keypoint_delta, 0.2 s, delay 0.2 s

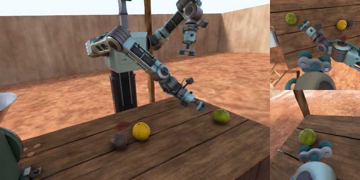R 294 328 599, 72 51 -47, -54 -1 -84, 40. L 246 91 714, -20 96 -21, -98 -20 -1, 40. Camera 397, -3 33 94, 100 8 0

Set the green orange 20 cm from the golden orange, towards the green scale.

R516509492479498467522499534 L500500501
